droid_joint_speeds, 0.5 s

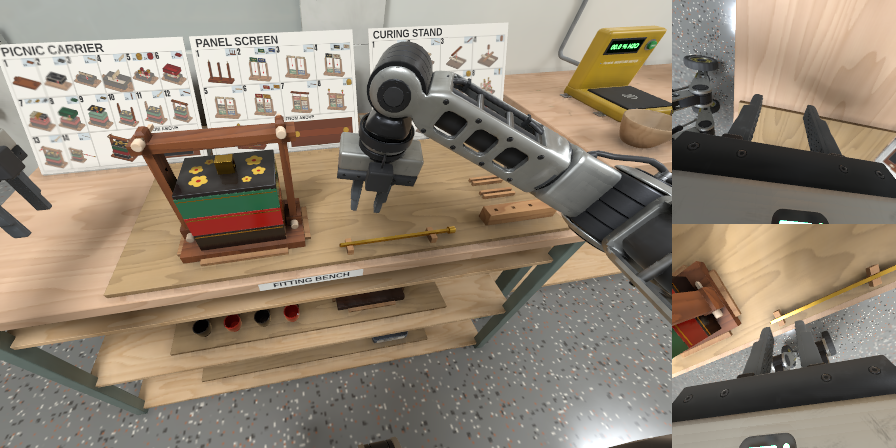R joints 65 33 -57 106 67 -105 74, 460 -126 129, 17 6 -98, -22 -97 -10, 28. L joints 88 56 -83 69 -93 94 -77, 519 410 134, 0 0 -100, 100 0 0, 52. Torso joints 373. Base. Head -10 46. Camera 119 -14 447, 68 -12 -72, -17 -98 0

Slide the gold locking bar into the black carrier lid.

[-0.27, 0.47, 0.30, -0.32, 0.62, 0.25, 0.40, 0.75, 0.01, 0.00, 0.00, 0.00, 0.00, 0.01, 0.00, 0.53, -0.004, 0.000, 0.000, 0.000, 0.00, 0.00]
